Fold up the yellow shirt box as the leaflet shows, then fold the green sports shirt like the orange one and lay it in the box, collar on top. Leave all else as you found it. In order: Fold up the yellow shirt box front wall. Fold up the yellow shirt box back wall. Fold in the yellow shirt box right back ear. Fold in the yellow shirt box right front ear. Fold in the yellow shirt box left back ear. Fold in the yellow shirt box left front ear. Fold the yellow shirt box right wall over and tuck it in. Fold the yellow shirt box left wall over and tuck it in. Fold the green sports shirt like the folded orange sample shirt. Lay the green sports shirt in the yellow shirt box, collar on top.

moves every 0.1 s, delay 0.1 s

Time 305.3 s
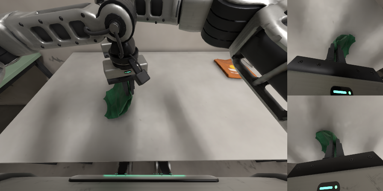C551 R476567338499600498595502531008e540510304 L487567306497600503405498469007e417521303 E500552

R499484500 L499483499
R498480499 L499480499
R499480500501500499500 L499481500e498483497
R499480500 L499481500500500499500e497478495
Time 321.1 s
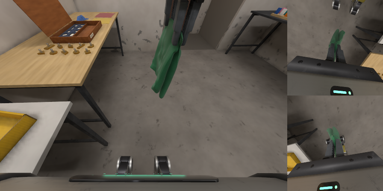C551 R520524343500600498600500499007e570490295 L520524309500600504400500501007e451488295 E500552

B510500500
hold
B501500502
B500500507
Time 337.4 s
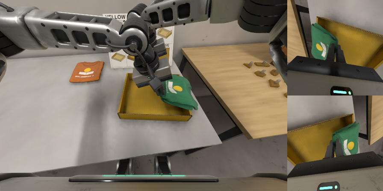C551 R518571343540592497592460497007e553503303 L516571309540592503408539504007e423516304 E500552

R481511501 L481511500500500501500
R480511501500500501500 L480511501
R479512501501500501500 L480512501500500501500
R480512501501500502500 L480512500499500502500e486502494
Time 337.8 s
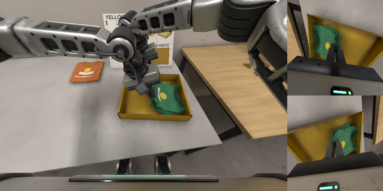C551 R509576343539592496592461497007e546507304 L508576310539592503408539504007e416518302 E500552

R481512501 L481512500
R482513501500499502500 L482512501500500502500
R482513500500499502500 L482513500500500502500
R483512500500500503500 L483513501500500503500
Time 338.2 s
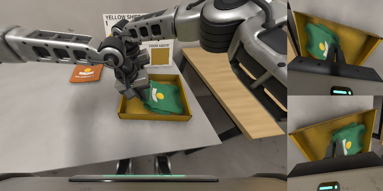C551 R501582343536593497593464497007e539513304 L500582310536593502407536504007e410520299 E500552

R484512501 L484512500500500503500
R485512501501500502500 L485512500500500502500
R487512500501500502500 L486512500500500502500
R489511501500500503500 L488511501500500502500
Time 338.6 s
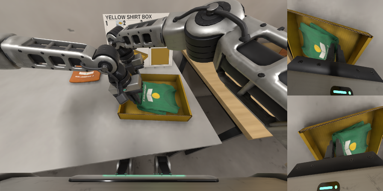C551 R494587343533594497594467497007e533518303 L493587310533594502406533504007e405522297 E500552

R491511501 L491510501500500502500
R492510500 L493510500500500502500
R494508500501500501500 L494508500
R497505501501500502500 L496506500500500501500
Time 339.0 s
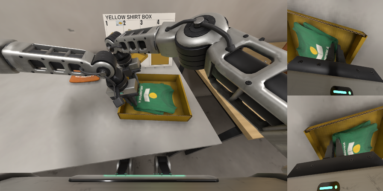C551 R490592344530595497595469497007e529522302 L489592310530595502405530504007e403524296 E500552

R499503500 L498503500
hold
hold
hold
R500500500499500500520 L500500500500500500520
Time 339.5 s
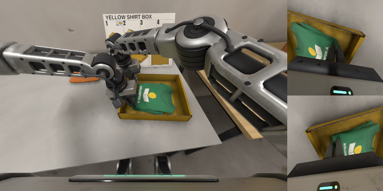C551 R489593344529596498596471497007e529522302 L488593310529596502404529504007e403525295 E500552

hold
R499500500500500500500
hold
R500500500
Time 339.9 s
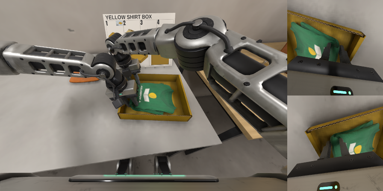C551 R489593344529596497596471497027e529523302 L488593310529596502404529504027e403525295 E500552

hold
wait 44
R500499500 L500498500
R500496500 L500496500
R500492500 L500492500
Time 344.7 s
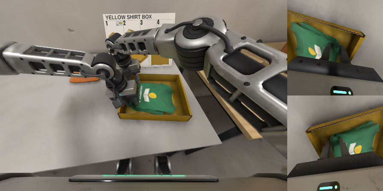C551 R489593344529596497596471497027e529523302 L488592310529596502404529504027e403525295 E500552

R499488500 L499489500500500501500
R499485500500500501500 L499485500500500502500
R500482500500500503500 L500482500501500503500
R501480500500500504506 L501480500500500503506e507484502
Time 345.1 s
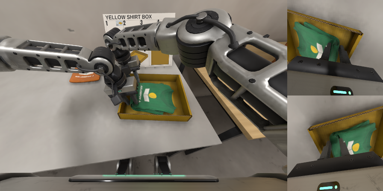C551 R489588344528596497596471497027e529520302 L488588310528596502404528504027e403522295 E500552

R501478500500500504500 L502478500500500504500
R503478500500500504507 L503478500500500505510
R504479500500500505500 L504479500500500505500
R504484500500500504500 L503485500
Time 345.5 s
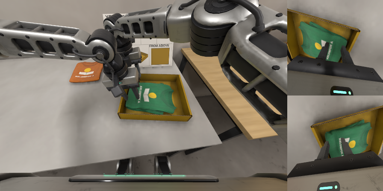C551 R490578344523597498597477497038e535513303 L488578310522597503403522504038e406515296 E500552

L502493499500500501500
R500499500
L500500500
hold
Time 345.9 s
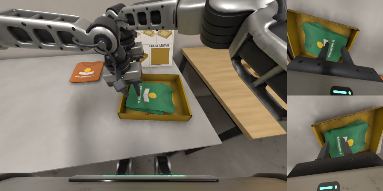C551 R491574344519598498598481497038e538510303 L489574310519598503402519504038e408512297 E500552

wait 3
R500501499
hold
R500500500
hold
R501499500500500500508 L499499500500500501507
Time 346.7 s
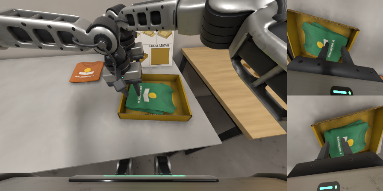C551 R491574343519598498598481497038e538510303 L489574310519598503402519504038e408513297 E500552

R506494499500500501500 L496496500
R514487499500500502513 L493491499500500501511
R520481499500500503500 L490487498500500502500
R524477498500500504514 L487484497499500503511
